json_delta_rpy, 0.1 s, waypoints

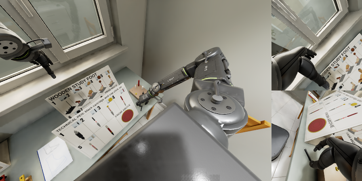R 336 -279 49, 0 0 -100, 38 92 0, 38, tips 13 18 105, 20 61 106, 7 76 104, -8 34 55, -18 33 50. L 563 75 442, 0 0 -100, -100 0 0, 81, tips 13 10 103, 18 -89 104, 3 -90 105, -11 -90 102, -24 -88 86. Base. Head -36 55. Camera 111 -44 711, 46 -34 -82, -59 -81 0

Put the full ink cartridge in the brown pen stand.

{"right": {"position": {"x": -3.7, "y": 5.2, "z": 0.0}, "rotation": {"roll": 0.3, "pitch": 0.1, "yaw": -19.0}, "thumb": {"thumb_x": -0.3, "thumb_y": -0.1, "thumb_z": -0.3}, "index": {"index_x": -0.4, "index_y": 0.0, "index_z": 0.0}, "middle": {"middle_x": -0.1, "middle_y": 0.4, "middle_z": 0.0}, "ring": {"ring_x": -0.1, "ring_y": 0.0, "ring_z": 0.2}, "little": {"little_x": 0.7, "little_y": 0.0, "little_z": -0.9}}, "left": {"position": {"x": 0.3, "y": 0.5, "z": -0.1}, "rotation": {"roll": -0.1, "pitch": -0.1, "yaw": 0.0}}, "base": {"forward": 0.8, "left": 0.3, "turn_left": 0.1}, "head": {"pan": 0.2, "tilt": 0.0}}
